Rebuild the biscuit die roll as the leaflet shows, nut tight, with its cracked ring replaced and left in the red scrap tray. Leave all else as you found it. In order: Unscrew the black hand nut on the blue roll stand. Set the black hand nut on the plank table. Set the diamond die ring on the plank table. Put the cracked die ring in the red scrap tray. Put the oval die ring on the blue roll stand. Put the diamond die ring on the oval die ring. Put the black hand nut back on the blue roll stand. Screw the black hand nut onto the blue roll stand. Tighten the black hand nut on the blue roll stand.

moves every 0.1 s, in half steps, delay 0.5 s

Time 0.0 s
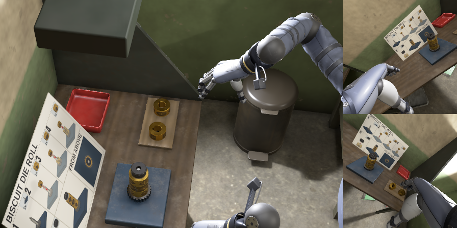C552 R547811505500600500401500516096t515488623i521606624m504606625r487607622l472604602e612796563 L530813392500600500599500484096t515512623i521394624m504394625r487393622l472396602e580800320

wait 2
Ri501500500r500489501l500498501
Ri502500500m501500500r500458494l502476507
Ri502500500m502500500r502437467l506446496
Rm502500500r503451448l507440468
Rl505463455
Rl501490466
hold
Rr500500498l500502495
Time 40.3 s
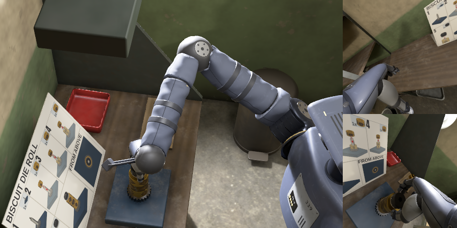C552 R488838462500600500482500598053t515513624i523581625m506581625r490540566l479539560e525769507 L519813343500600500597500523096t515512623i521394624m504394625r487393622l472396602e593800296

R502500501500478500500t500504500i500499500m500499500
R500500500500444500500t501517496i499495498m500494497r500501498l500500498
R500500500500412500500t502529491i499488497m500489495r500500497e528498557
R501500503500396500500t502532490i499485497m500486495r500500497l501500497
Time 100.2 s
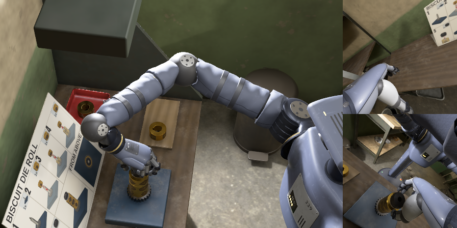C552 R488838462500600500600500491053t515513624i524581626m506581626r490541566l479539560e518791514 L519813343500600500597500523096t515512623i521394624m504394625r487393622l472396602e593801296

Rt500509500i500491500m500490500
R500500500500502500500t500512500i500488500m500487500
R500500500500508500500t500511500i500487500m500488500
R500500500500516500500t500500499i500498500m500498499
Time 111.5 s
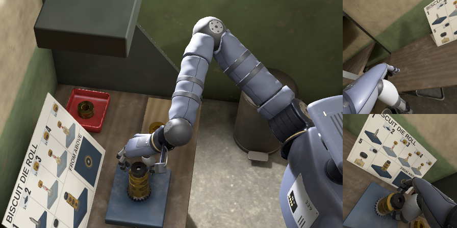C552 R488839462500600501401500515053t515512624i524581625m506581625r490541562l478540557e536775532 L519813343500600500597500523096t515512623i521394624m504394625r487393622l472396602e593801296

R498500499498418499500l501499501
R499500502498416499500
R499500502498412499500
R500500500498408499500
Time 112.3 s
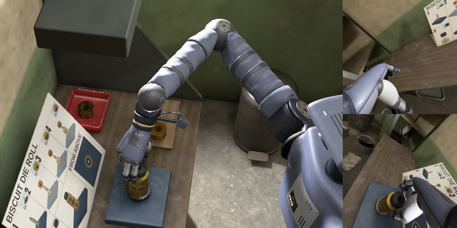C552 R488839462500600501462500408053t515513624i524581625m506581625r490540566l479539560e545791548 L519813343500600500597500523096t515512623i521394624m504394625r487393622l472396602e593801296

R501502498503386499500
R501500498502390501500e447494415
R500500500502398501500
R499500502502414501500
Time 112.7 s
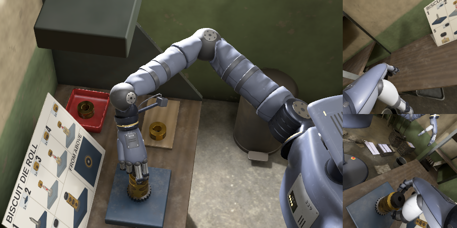C552 R488839462500600500535500406053t515513624i524581625m506581625r490540566l479539560e535793539 L519813343500600500597500523096t515512623i521394624m504394625r487393622l472396602e593801296

R499502502503450499500
Re495492485
R499500502502498501500
hold
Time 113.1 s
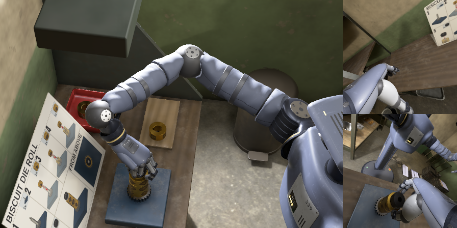C552 R488839462500600499592500461053t515513624i524581625m506581625r490540566l479539560e522792522 L519813343500600500597500523096t515512623i521394624m504394625r487393622l472396602e593800296

hold
R500500500502502501500t500505500i500495500m500495500
R500500500502504501500t500512500i500488500m500488500
R500500500500510500500t500512500i500488500m500488500
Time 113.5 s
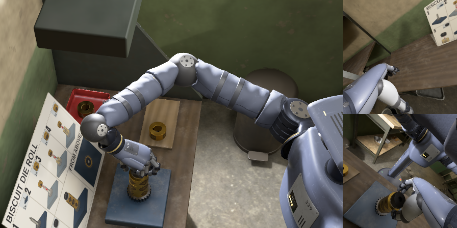C552 R488839462500600500600499491053t515513624i524581625m506581625r490540566l479539560e518792514 L519813343500600500597500523096t515512623i521394624m504394625r487393622l472396602e593801296

R500500500500522500500t500511500i500499500m500501500
R499502502499558502500t501511498i499495499m500495498r500500499l500500499
R499502502499592502500t503523494i498489497m500489496r500500497l500500497e536502569
R502500501500608500500t504531489i498482495m499483494
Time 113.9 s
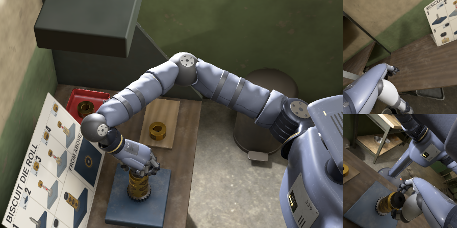C552 R488839462500600500600500491047t515515624i524578625m506578625r490540566l479539560e518792514 L519813343500600500597500523096t515512623i521394624m504394625r487393622l472396602e593801296

R500500500500612500500t504530490r500500497l501500497e555500582
R500500500497612501500t505532489i498481495m499482494r500500497l501501497
R500500500497612501500r500500497e569500579
R500498500497610501500i497481496m500483495r500500497l500500498
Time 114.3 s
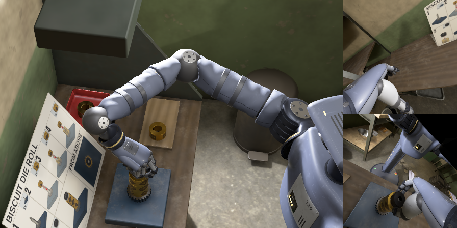C552 R488839462499600500592501461040t514520625i524575626m506575625r490540565l479539559e520792518 L519813343500600500597500523096t515512623i521394624m504394625r487393622l472396602e593800296

R500498500499608502500r500500497l500500498e563486552
R500498500499598502500
R500500500497588501500
R500500500498584499500t503533489r499501499l500501499e525480513
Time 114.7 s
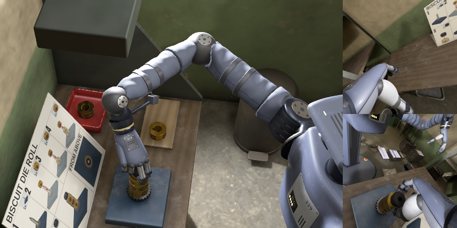C552 R488839462500600501535501406038t515521624i525573625m505573625r490540561l479540555e531793535 L519813343500600500597500523096t515512623i521394624m504394625r487393622l472396602e593801296

R500500500500584500500
R500500500500584500500e494494493
R500500500500588500500r500501499l500501499e474514485
R498500499500596500500e457506469
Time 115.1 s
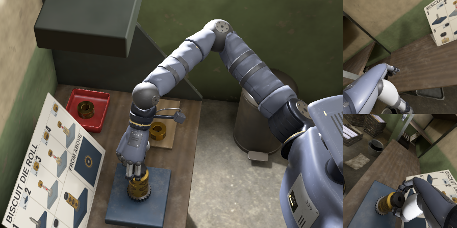C552 R488839462499600501462501408038t515520624i525573626m506573625r491540558l479540553e543790546 L519813343500600500597500523096t515512623i521394624m504394625r487393622l472396602e593801296

R498500499500602500500
R498500499500608500500r500502499
R498500499500612500500e439448409
R498500499502612501500e442444400
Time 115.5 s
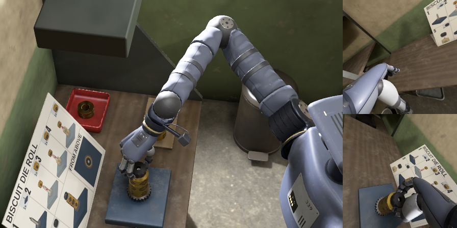C552 R488839462500600500416500446038t515520624i524573626m506573625r490541557l478541552e546788548 L519813343500600500597500523096t515512623i521394624m504394625r487393622l472396602e593801296

R498500499503612499500
R498500499501614498500e460458400
R497500501501610498500e477446401
R499498502503602499500e483460417
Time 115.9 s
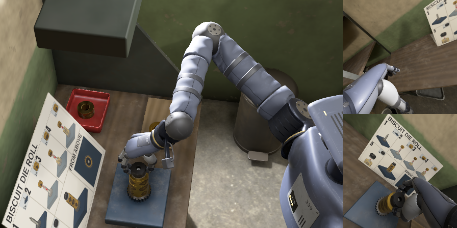C552 R488839462500600499402500519038t515520624i524573626m506573625r490542556l478542551e536785538 L519813343500600500597500523096t515512623i521394624m504394625r487393622l472396602e593801296

R500498500501582498500e488478441
R500500500500544500500
R500498500500514500500
Rt507534489
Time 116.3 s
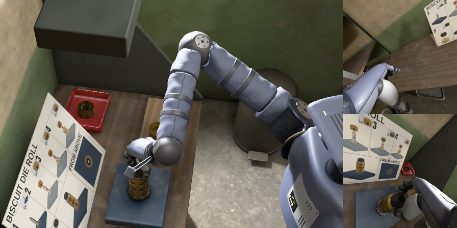C552 R488839462499600499447500585038t513520624i524572626m506573625r490543556l478542551e526776518 L519813343500600500597500523096t515512623i521394624m504394625r487393622l472396602e593800296

hold
hold
Rt505529492i497485496m500486496
R497498501500498500500t502513498i499494499m500494499
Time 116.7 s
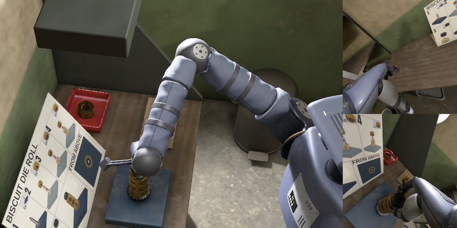C552 R488839462499600501491499600038t513520624i524572626m506573625r490543556l478542551e524770505 L519813343500600500597500523096t515512623i521394624m504394625r487393622l472396602e593800296

R497498501500492500500t499500500i500501500m500501500
R500500500500480500500t500498500i501502500m500502500
R500500500500444500500t500498500i500503500m500503500
R500500500500408500500t500497500i500504500m500504500e527494555
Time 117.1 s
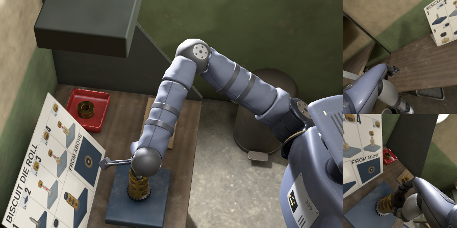C552 R488839462500600501491499600038t514520624i524573626m506573625r490543556l478542551e524770505 L519813343500600500597500523096t515512623i521394624m504394625r487393622l472396602e593800296

R501500503498392499500t500493500i500507500m500507500r500499504l500499501
R502500501501388498500t501495500i500505500m501505500l501498505
R500500500500388500500t501498500r500497504l500499504e546526596
R500500500500388500500r500499505l500499502
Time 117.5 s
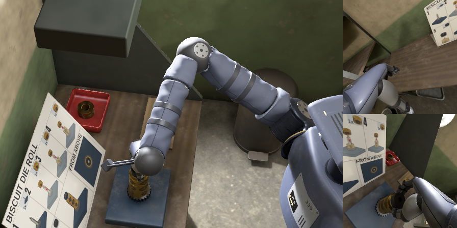C552 R488839462499600501479499598043t514517624i524575626m505575626r490543556l478542551e524770506 L519813343500600500597500523096t515512623i521394624m504394625r487393622l472396602e593800296

R502500501500390500500t500501500r500499505l500500502
R502500501498394499500r500500504e555556586
R501500503498402499500t500501500
R499500502498408499500r500500501l500500502
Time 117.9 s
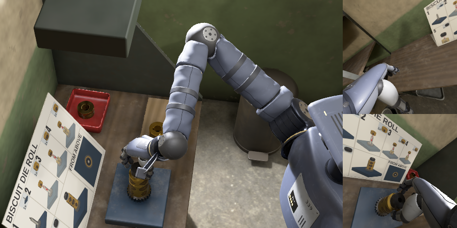C552 R488839462500600501416500554055t515511624i524581626m506581626r490542560l479540554e530771521 L519813343500600500597500523096t515512623i521394624m504394625r487393622l472396602e593801296

R500500500498412499500
R498500499498416499500
R498500499498418499500l501500501
R500500500498416499500
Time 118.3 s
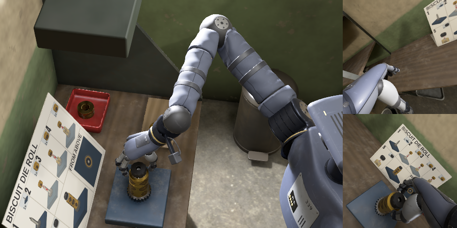C552 R488839462500600501403500477054t515512624i524581626m506581626r490540565l478540557e541780541 L519813343500600500597500523096t515512623i521394624m504394625r487393622l472396602e593801296

R500500500498414499500
R500500500500412500500l500499501
R500500500500404500500e452504460
R500500500501394498500
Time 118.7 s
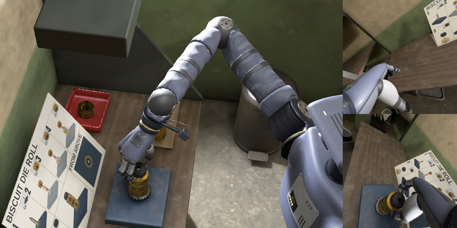C552 R488839462500600501435501424054t515513624i524581626m506581626r490540566l478540558e546789548 L519813343500600500597500523096t515512623i521394624m504394625r487393622l472396602e593801296

R498500499501388498500e433496428
R498502499500386500500
R500500500500386500500e438496415
R500500500503390499500
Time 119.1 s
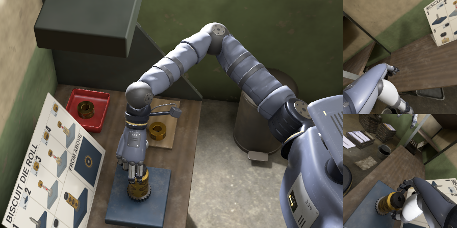C552 R488839462499600501494501400054t515513624i524581626m506581626r490540566l479539560e541793545 L519813343500600500597500523096t515512623i521394624m504394625r487393622l472396602e593801296

R500500500503398499500
R500502500502410501500e469494435
R500500500502444501500
hold
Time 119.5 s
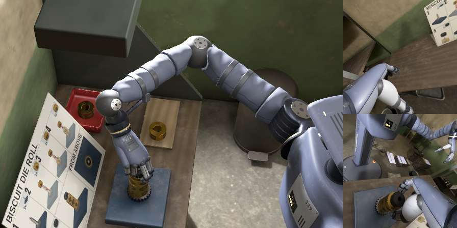C552 R488839462499600499569500427054t515513624i524581626m506581626r490540566l479539560e528793531 L519813343500600500597500523096t515512623i521394624m504394625r487393622l472396602e593801296

hold
hold
R499500502502502501500t500504500i500496500m500495500
R500500500502504501500t500512500i500488500m500487500
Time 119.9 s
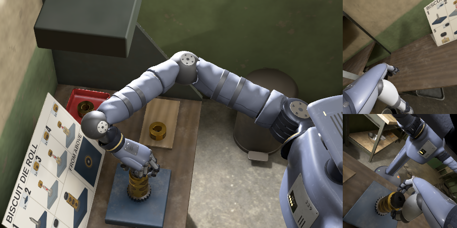C552 R488839462500600499599500488054t515513624i524581626m506581626r490540566l479539560e519792516 L519813343500600500597500523096t515512623i521394624m504394625r487393622l472396602e593801296

R500500500500510500500t500512500i500487500m500487500
R500500500500522500500t500511500i499493500m500495500
R499502502500556500500t501510498i498494498m500494497r500500499l500500499
R497502501499590502500t503523494i498488497m499488495r500500497l501500497e533502566
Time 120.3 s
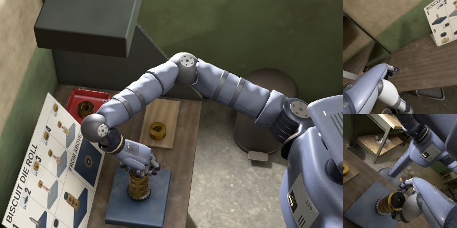C552 R488839462500600500600500491053t515513624i524581626m506581626r490540566l479539560e518792514 L519813343500600500597500523096t515512623i521394624m504394625r487393622l472396602e593801296

R499502502499606502500t504532489i498483495m499482493
R499500502499608502500r500500497l501501497e553500581
R499500502500608500500t503530490r500500497l501500497
R499500502497608501500r500500497l500500498e564498575
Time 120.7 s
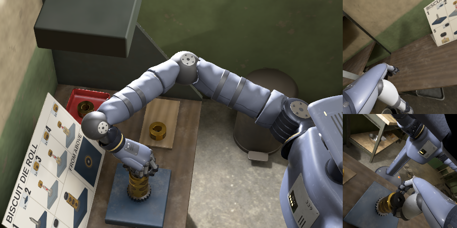C552 R488839462500600501598500479040t514519625i524574626m507575627r490540566l479539560e519792515 L519813343500600500597500523096t515512623i521394624m504394625r487393622l472396602e593801296

R499500502497610501500m500483494r500500497l500500498
R499500502499608502500
R498500499499598502500i497483496r500501497l500501498e553484540
R498500499499588502500
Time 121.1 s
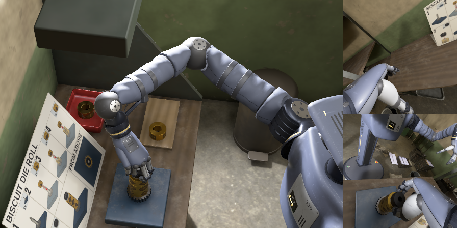C552 R488839462500600501556501417038t515521624i525574626m506574626r490540562l479539556e527793530 L519813343500600500597500523096t515512623i521394624m504394625r487393622l472396602e593801296

R500500500499584502500
R499500502499584502500m499484495r499501499l500501499
R497500501500584500500
R497500501500586500500
